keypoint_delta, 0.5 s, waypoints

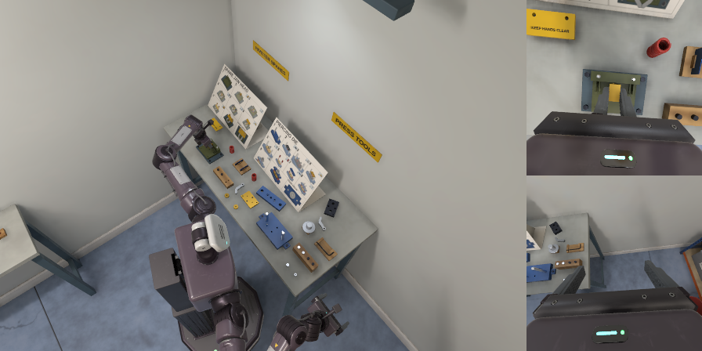R 275 1382 270, 55 73 40, 58 0 -82, 110. L -291 1678 1229, 24 95 19, 61 0 -79, 18. Base. Camera 2591, 1 85 52, 100 -1 0

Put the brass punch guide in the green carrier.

R500500500500501500500501500 L499506499490499514511499485 B500500500
